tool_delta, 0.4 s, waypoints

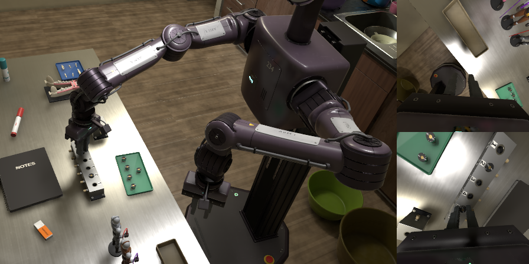R -233 956 883, -7 100 -4, -47 -7 -88, 15. L 135 858 614, 0 100 0, -96 0 27, 25. Camera 1002, 10 68 73, 99 -15 0

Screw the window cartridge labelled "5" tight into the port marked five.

R498501501499500605485 L500500500
